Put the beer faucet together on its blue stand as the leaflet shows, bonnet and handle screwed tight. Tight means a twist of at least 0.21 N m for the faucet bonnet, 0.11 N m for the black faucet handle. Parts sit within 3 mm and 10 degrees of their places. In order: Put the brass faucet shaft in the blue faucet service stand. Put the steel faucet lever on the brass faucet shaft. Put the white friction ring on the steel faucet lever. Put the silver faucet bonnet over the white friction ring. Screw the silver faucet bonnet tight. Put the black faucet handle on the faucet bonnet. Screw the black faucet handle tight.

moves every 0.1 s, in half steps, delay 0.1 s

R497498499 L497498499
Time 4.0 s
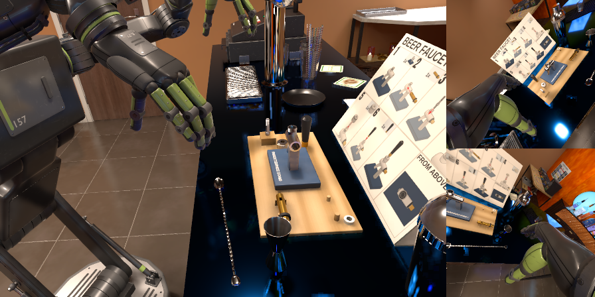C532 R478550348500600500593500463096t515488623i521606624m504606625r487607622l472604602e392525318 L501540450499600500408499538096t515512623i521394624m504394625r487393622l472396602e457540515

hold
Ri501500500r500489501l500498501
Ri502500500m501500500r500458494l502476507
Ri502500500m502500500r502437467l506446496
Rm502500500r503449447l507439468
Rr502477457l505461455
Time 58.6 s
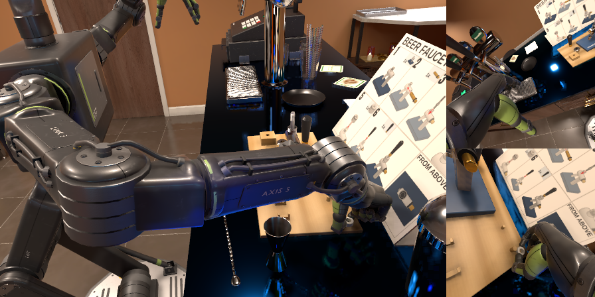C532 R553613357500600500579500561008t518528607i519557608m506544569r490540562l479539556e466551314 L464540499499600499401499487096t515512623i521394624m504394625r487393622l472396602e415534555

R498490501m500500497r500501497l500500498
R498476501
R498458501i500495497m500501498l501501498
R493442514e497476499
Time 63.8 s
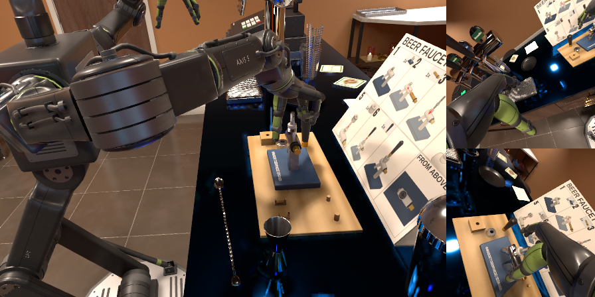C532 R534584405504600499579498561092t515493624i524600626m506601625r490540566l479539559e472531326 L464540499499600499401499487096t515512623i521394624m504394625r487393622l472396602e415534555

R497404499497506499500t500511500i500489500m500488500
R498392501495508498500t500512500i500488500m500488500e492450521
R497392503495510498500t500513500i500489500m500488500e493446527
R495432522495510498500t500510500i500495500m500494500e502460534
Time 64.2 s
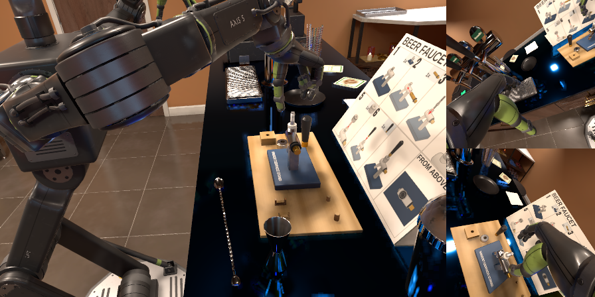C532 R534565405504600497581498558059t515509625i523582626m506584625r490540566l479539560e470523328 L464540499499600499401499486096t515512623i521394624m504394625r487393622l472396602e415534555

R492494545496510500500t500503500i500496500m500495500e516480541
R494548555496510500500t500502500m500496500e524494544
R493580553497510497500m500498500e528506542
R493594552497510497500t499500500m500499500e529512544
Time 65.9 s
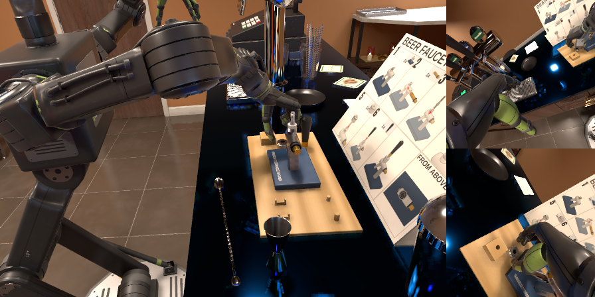C532 R531602428506599487591500542040t515519625i523574626m506574625r490540566l479539560e484529353 L464540500499600499401499487096t515512623i521394624m504394625r487393622l472396602e415534555

R500498496
hold
R498498496
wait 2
R498506495503500501500t500503500i500498500m500498500
R499514494505500502500t500505500m500499500
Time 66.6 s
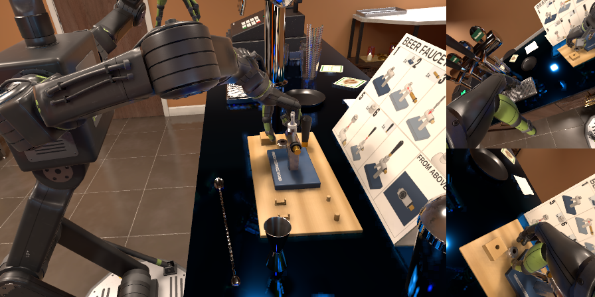C532 R532602427506599487591500542040t515519625i523574626m506574625r490540566l479539560e484529353 L464540500499600499401499487096t515512623i521394624m504394625r487393622l472396602e415534555

R499518494508500503500t500501500i500499500m500501500
R500518496511500504500t500501500i500499500m500499500
R500516496513500505500t500499500m500499500
R500512496513500505500
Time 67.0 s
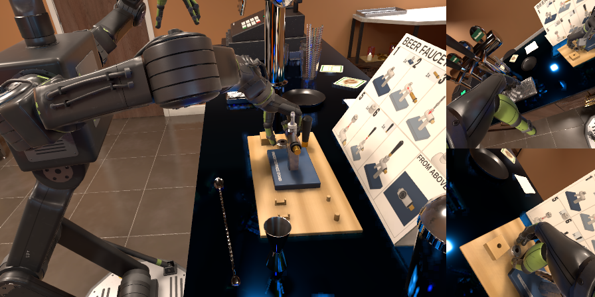C532 R532606427503600492591500542037t515521625i523573625m506574625r490540566l479539560e485533350 L464540500499600499401499487096t515512623i521394624m504394625r487393622l472396602e415534555

R500508496511500504500
R500506496506500504500
R499502498
hold
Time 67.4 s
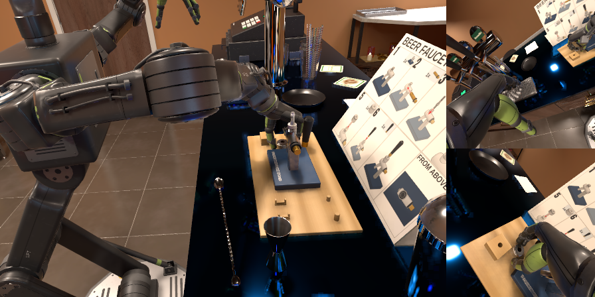C532 R532608427500600500591500542036t515521625i523572625m506572625r490540566l479539560e484536347 L464540500499600499401499487096t515512623i521394624m504394625r487393622l472396602e415534555

hold
hold
Rt500506500i500495500m500496500
R499500498
Ri500495500m500496500
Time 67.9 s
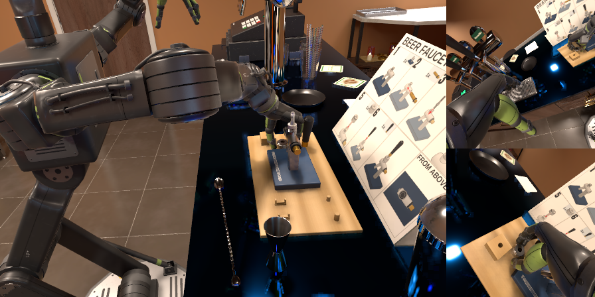C532 R532608427499600500591501542034t515522625i523571626m506571625r490540566l479539560e485536347 L464540500499600499401499487096t515512623i521394624m504394625r487393622l472396602e415534555

Rt500505500i500495500m500496500
Rt500501500i500494500m500496500
Ri500499499m500495500
Rt500506499i500497499m500499500
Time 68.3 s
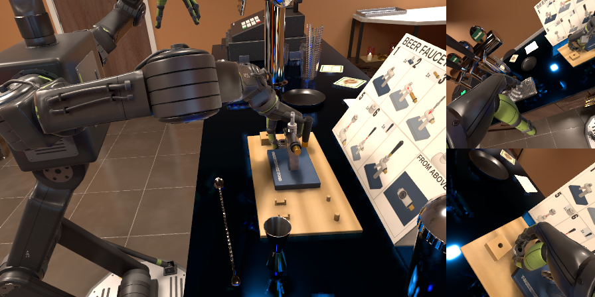C532 R532609427499600500591500542025t515526625i524566626m506567625r490540566l479539560e485536347 L464540500499600499401499487096t515512623i521394624m504394625r487393622l472396602e415534555

Rt501513497i499496499m500498499r500500498l500501498
Rt501516496i499494499m500497498r500500497l501500497
Rt501512497l501500497
Ri499493498m500495498r500500497l501500497
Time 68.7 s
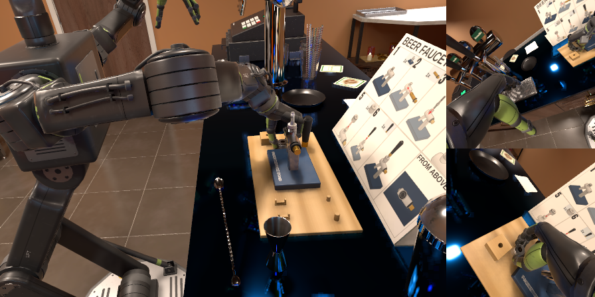C532 R532609427499600500591501542023t515528625i524566626m506566625r490540564l479539558e485536347 L464540500499600499401499487096t515512623i521394624m504394625r487393622l472396602e415534555

Rr500500497
Rr500500497l500500498
R497498499499500498500r500500497l500500498
R497492499494500496500
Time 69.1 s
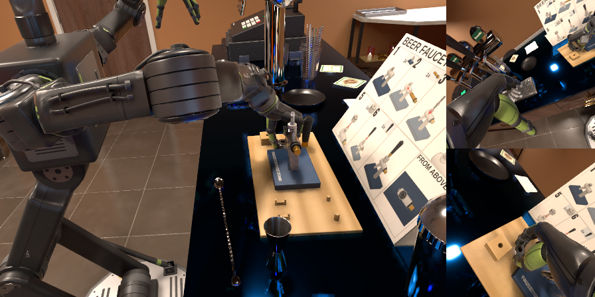C532 R532609427499600500591501542023t515528625i524565626m506566625r490540561l479539555e485536347 L464540500499600499401499487096t515512623i521394624m504394625r487393622l472396602e415534555

R496486500489500496500t502512497i499493498r500501497l500501498
R496480502487500495500m500494498
R495474502486500493500t502513497
R494464501489500494500r499501499l500501499e497470517
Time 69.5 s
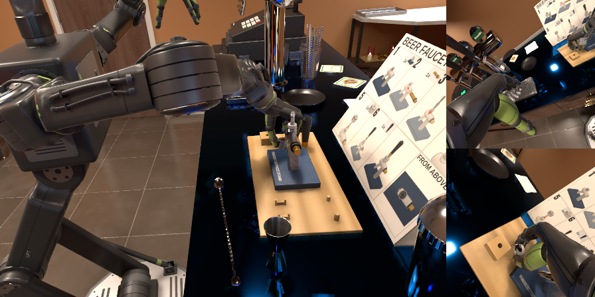C532 R532607427503600493591501542023t515528625i524565626m506566625r490541558l479540552e485534350 L464540500499600499401499487096t515512623i521394624m504394625r487393622l472396602e415534555

R496454500494498496500e493468508
R496438500497490499500e488470492
R496426495500480500500t503513496r500501499l500501499e483472477
R498430486503458501500e480484456
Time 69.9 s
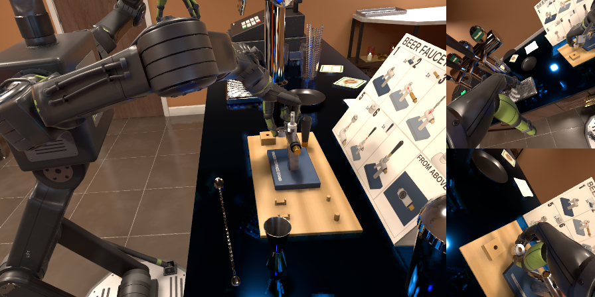C532 R531597428506599487589500545023t515528625i524565625m507566625r490541557l478541552e483527351 L464540500499600499401499486096t515512623i521394624m504394625r487393622l472396602e415534555

R499442478504438505500e480504441
R501450473504430505500t501514497i499492498r500501499
R502454471503430503500t501515496i499491498m499493498
R502456466503430503500
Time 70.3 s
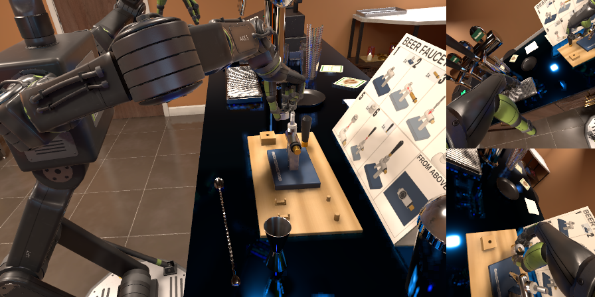C532 R531584424508599492565501576023t516528624i524566626m507566625r490542556l478542551e479527341 L464540500499600499401499487096t515512623i521394624m504394625r487393622l472396602e415534555

R503456463504428505500
R503454459502422505500
R503452457501416506500
R502452455501410508500
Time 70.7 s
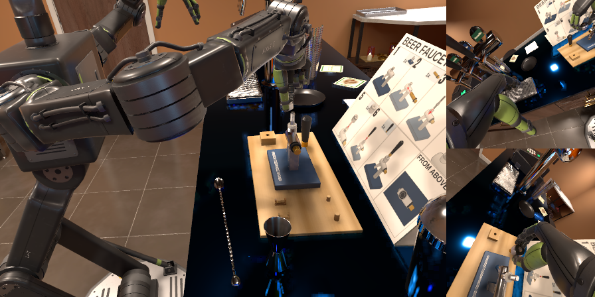C532 R533574417507600499516500599022t515528624i524565626m506565625r490543556l478542551e480535336 L464540500499600499401499486096t515512623i521394624m504394625r487393622l472396602e415534555

R500460452500410509500
R501476449497410508500
R501498458496420506500
R496522477495436504500
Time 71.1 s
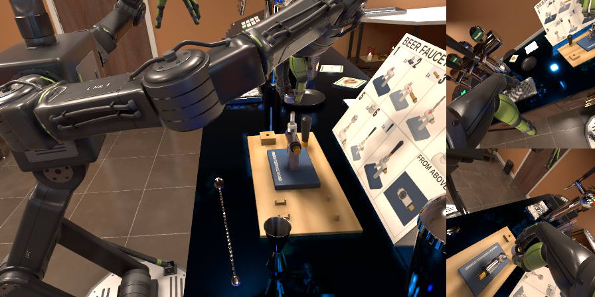C532 R534566407502600503452498587022t515528624i524565626m506565625r490543556l478542551e486537350 L464540499499600499401499486096t515512623i521394624m504394625r487393622l472396602e415534555

R496526491496460502500
R496516495496482502500
hold
hold
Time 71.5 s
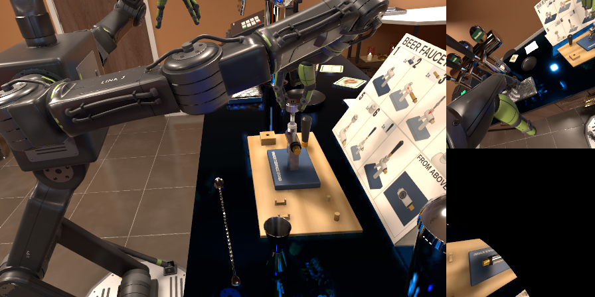C532 R534570404499600502426498568022t515528624i524565626m506565625r490543556l478542551e488538362 L464540500499600499401499487096t515512623i521394624m504394625r487393622l472396602e415534555

hold
hold
hold
R497500497
hold
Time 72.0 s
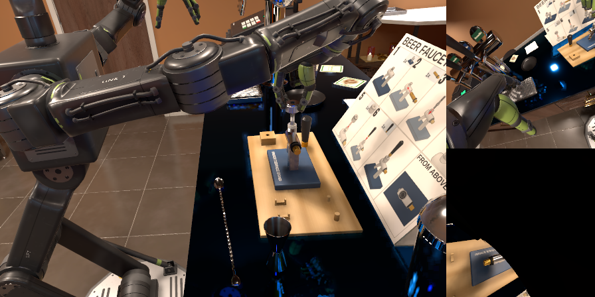C532 R534570404499600501426498567022t515528624i524565626m506565625r490543556l478542551e488538363 L464540500499600499401499487096t515512623i521394624m504394625r487393622l472396602e415534555

Ri498490497
hold
R497498499
hold
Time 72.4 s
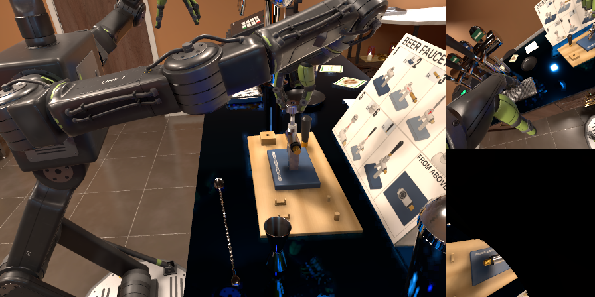C532 R533570404499600501426498567022t515528624i524565626m506565625r490543556l478542551e488538362 L464540500499600499401499487096t515512623i521394624m504394625r487393622l472396602e415534555

R498504501
R498510501497500499500
R497520499e502504499
R497526499500500500500e500508496
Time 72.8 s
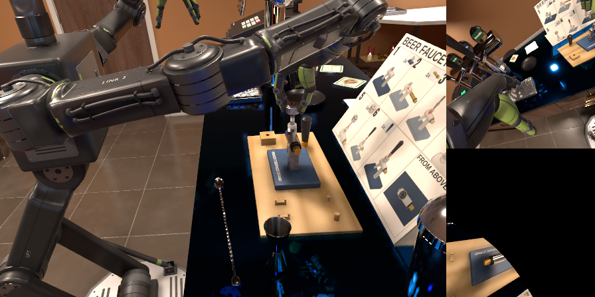C532 R534572404499600500426499567022t515528624i524565626m506565625r490543556l478542551e489539363 L464540500499600499401499487096t515512623i521394624m504394625r487393622l472396602e415534555

R497526497
R497524497
R497520497
R497520499
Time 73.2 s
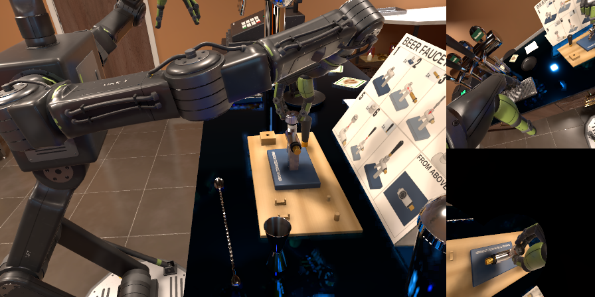C532 R534578405499600500426499567022t515528624i524565626m506565625r490543556l478542551e489541361 L464540500499600499401499486096t515512623i521394624m504394625r487393622l472396602e415534555

R497516499
R497512497
R497506497
hold
